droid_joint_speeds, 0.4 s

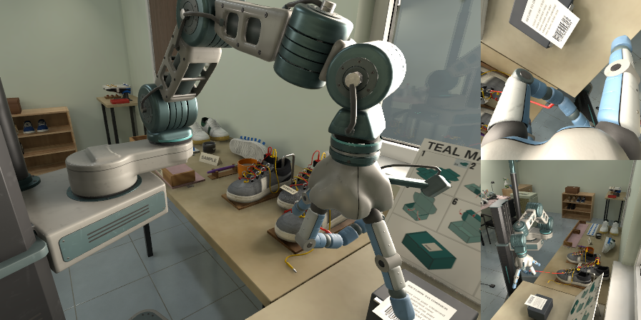R joints 18 86 40 74 -12 68 119, 139 -508 178, 8 2 -100, -84 54 -6, 0, tips 0 -7 127, 112 0 148, 0 7 127, -111 0 149. Torso joints 591. Base. Camera -229 -583 456, 77 54 -35, 58 -82 0

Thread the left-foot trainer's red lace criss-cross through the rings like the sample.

[0.62, -0.32, 0.19, -0.48, 0.33, 0.24, -0.41, 1.00, 0.000, -0.005, 0.006, -0.014, 0.000, 0.011, 0.000, 0.008, 0.008, 0.008, 0.000, 0.003, 0.000, 0.000, 0.000, 0.000]
